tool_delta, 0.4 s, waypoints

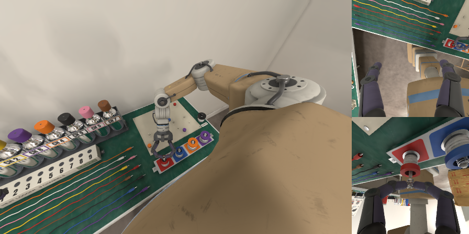R -58 586 210, 2 75 -66, 100 0 3, 10, tips 0 -14 130, 0 13 131. L -329 216 -36, 0 100 0, 65 0 76, 126, tips 0 75 146, 0 -74 147. Base. Head -49 51. Camera 664, 0 77 63, 100 0 0

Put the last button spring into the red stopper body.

R511500511500500500490t500505497i500492496 L500500500500500500500 E500500
